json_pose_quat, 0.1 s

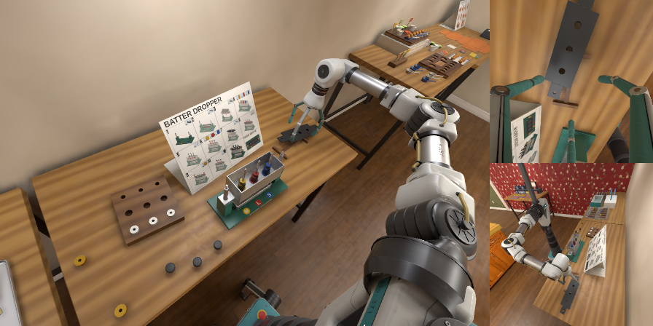R 471 -604 962, 1 9 -100, -93 37 2, 127, tips 0 -70 200, 60 35 200, -60 35 200. Base. Camera 216 175 1627, 34 -53 -78, -73 -67 13
{"arm": {"position": [0.471, -0.604, 0.962], "rotation": [0.032, -0.559, 0.828, 0.035], "gripper": 0.127, "thumb": [0.000, -0.070, 0.200], "index": [0.060, 0.035, 0.200], "middle": [-0.060, 0.035, 0.200]}, "base": [0.000, 0.000, 0.000]}

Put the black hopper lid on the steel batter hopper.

{"arm": {"position": [0.476, -0.663, 0.928], "rotation": [0.034, -0.605, 0.795, 0.032], "middle": [-0.061, 0.035, 0.200]}}
